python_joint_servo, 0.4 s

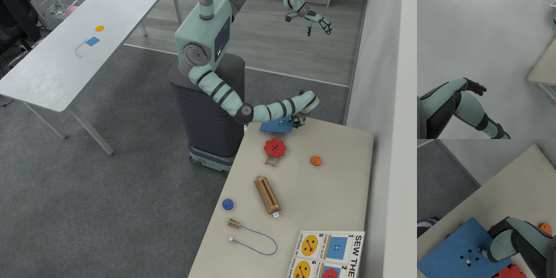R joints 63 33 -57 68 107 -112 78, 492 -143 56, -70 -2 -71, 71 1 -70, 1, tips 13 34 103, 17 47 104, 4 48 103. L joints 65 90 -58 133 53 -58 88, 499 239 300, 41 -9 -91, -89 19 -42, 81, tips 13 10 103, 18 -89 104, 3 -90 105. Torso joints 280. Base. Camera 549 -959 1149, -31 45 -84, 91 40 -12
right.servo_j([1.103, 0.573, -0.998, 1.186, 1.865, -1.949, 1.355])
right.gripper.move(0.001)
right.move_thumb(0.013, 0.034, 0.103)
right.move_index(0.017, 0.047, 0.104)
right.move_middle(0.004, 0.048, 0.103)
left.servo_j([1.141, 1.568, -1.004, 2.314, 0.923, -1.004, 1.535])
left.gripper.move(0.081)
left.move_thumb(0.013, 0.010, 0.103)
left.move_index(0.018, -0.089, 0.104)
left.move_middle(0.003, -0.090, 0.105)
torso.move(0.280)
base.move(0.000, 0.000, 0.000)

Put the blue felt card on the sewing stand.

right.servo_j([1.142, 0.710, -1.022, 1.446, 2.021, -2.036, 1.554])
right.gripper.move(0.000)
right.move_thumb(0.014, 0.044, 0.099)
right.move_index(0.017, 0.041, 0.101)
right.move_middle(0.004, 0.044, 0.102)
left.servo_j([1.141, 1.567, -1.004, 2.314, 0.923, -1.005, 1.536])
left.move_middle(0.003, -0.089, 0.105)
